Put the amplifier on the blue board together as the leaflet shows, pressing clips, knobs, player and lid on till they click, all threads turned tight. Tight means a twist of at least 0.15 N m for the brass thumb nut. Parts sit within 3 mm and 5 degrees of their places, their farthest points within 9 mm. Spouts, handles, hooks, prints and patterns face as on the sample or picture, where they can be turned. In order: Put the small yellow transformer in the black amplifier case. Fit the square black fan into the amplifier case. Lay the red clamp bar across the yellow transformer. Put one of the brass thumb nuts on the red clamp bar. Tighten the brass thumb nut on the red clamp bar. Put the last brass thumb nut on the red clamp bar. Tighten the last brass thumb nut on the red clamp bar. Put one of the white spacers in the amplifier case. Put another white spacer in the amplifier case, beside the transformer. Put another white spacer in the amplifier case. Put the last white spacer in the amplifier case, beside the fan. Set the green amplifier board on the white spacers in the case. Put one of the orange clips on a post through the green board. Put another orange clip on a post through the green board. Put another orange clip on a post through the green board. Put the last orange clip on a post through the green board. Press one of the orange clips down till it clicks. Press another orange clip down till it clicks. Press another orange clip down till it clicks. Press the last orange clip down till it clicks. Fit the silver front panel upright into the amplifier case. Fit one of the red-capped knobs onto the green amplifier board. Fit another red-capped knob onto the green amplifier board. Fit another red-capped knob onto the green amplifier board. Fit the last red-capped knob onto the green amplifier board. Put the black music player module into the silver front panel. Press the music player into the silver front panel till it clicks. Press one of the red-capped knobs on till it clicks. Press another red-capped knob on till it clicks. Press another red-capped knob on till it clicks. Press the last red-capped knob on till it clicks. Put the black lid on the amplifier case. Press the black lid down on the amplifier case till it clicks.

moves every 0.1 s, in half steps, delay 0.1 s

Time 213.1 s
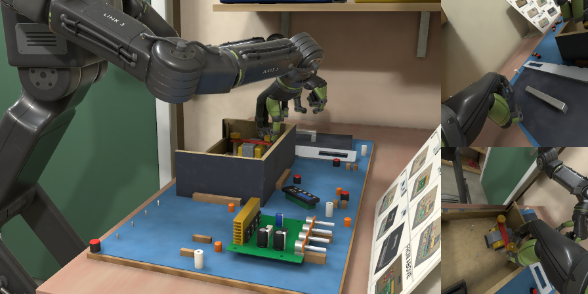C516 R527571520499600500451499587018t516530625i524564626m507563626r490540566l479539559e480522460 L561570577512598487434518573011t518472606i518434608m506457574r490460566l478461560e471538629

R497498495500538500500t500510497i499493498m500496498r500500498l500500499
R497498495500576500500t501518494i499491498m499494497r500500497l500500497
R497498495500594500500t502518494i499490497m499492496r500500497l501500497
R496498497500600498500t503518494i498489497m499491496r500500497
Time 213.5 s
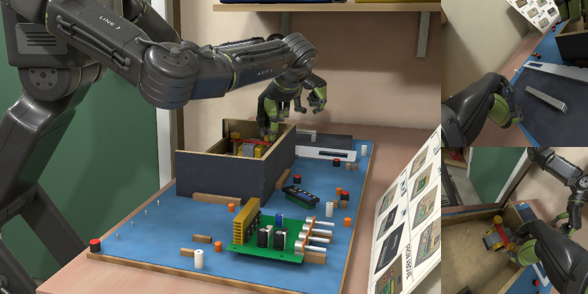C516 R526571519499600500494500600015t514532624i524562626m506563625r490540563l479539557e473527450 L561570576512598487434518573011t518472606i518434608m506457574r490460566l478461560e471538629

R496498497500598498500t503519493i498488496m500490495r500500497l501501498
R498498500500598500500m500490496r500500497l500500498
R498496500500598500500r500500497l500500498
R498496500500590498500i497489496r500500497l500500498
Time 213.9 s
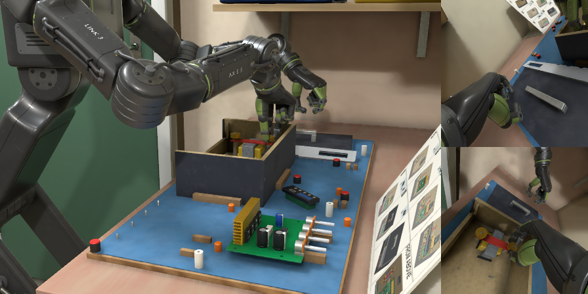C516 R526571519498600499562502579014t515533624i525562625m506563625r490540560l479539554e465532443 L561570577512598487434518573011t518472606i518434608m506457574r490460566l478461560e471538629

R498496498502580498500
R498496498502554498500r500501498l500501498
hold
hold
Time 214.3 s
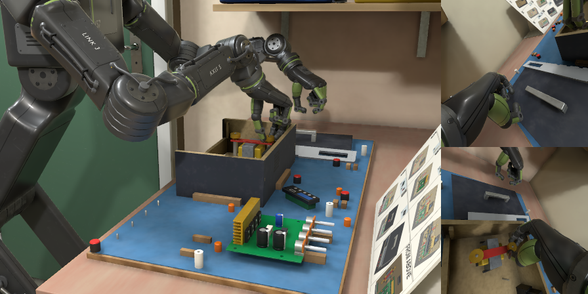C516 R526571519499600500587500549015t516533624i524562625m506562625r490541557l479540552e463537445 L561570577512598487434518573011t518472606i518434608m506457574r490460566l478461560e471538629

R498496498498496500500t502517494m500492496r500501499l500501499
R498496498498490500500t501508498i499495499m500496499
R498496498500470500500t500499500i500501500m500501500r500500501l500500501
R498496498500446500500t499498500i500503500m500503500r500499501l500499501
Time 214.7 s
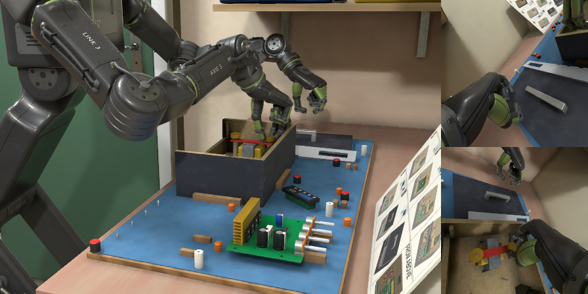C516 R526571519499600499582501558017t516531624i524563626m506563625r490542557l478541551e463536444 L561570576512598487434518573011t518472606i518434608m506457574r490460566l478461560e471538629

R496498497500424500500t499496500i500504500m500505500
R498498498500410500500t499492500i500507500m500508500r500500502l500500502
R500498498500406500500i499506500m501507500r500498503l500500502
R500496500502404500500t500504500i499495499m501497500r500499508l501499507
